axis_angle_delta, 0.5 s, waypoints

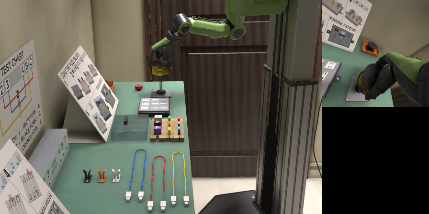R 366 -308 942, -1 0 -100, 83 -56 0, 72, tips 15 -2 125, 24 85 126, 6 84 125, -10 43 56. Base. Camera 767 1626 1527, -19 -91 -37, -98 21 -2

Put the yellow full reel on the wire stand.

position: -0.3 0.0 -1.1; rotation: 0.02 0.07 1.00 1.3; gripper: 5.7; thumb: 0.0 1.7 0.2; index: -0.1 -0.9 0.0; middle: 0.0 -1.0 -0.2; ring: 0.0 0.0 0.0
base: 0.0 0.0 0.0
